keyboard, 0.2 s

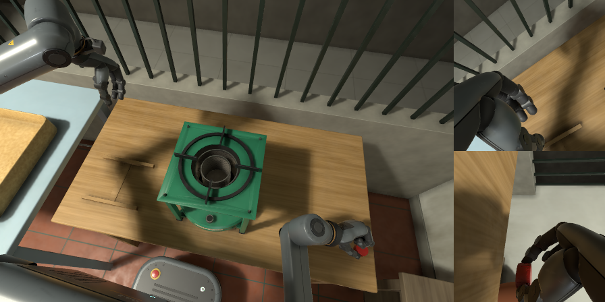R 399 733 87, 57 61 -55, 77 -15 63, 15, tips 15 25 123, 25 67 124, 6 45 63, -14 43 56. L -307 494 446, -2 90 -43, -16 -43 -89, 29, tips 17 -24 124, 26 -69 125, 6 -69 125, -13 -40 66. Base. Camera 1520, 1 87 49, 100 -1 0

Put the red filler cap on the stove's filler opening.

R> x15 thumb 1 1 0 index 0 -1 0 B -38 0 -0.1
